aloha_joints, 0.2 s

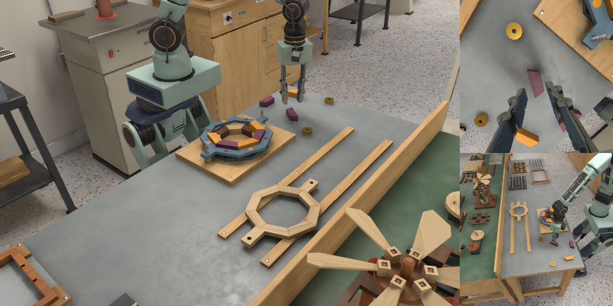R joints -39 22 -15 117 8 42 55, 406 183 79, 0 0 -100, -58 -81 1, 38. Torso joints 359. Base. Camera 1081 -785 662, -59 58 -56, 73 68 -5
[-0.679, 0.377, -0.260, 2.046, 0.136, 0.739, 0.959, 0.27, 0.359, 0.000, 0.000, 0.000]

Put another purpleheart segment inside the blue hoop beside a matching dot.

[-0.669, 0.404, -0.253, 2.050, 0.147, 0.709, 0.946, 0.27, 0.359, 0.000, 0.000, 0.000]
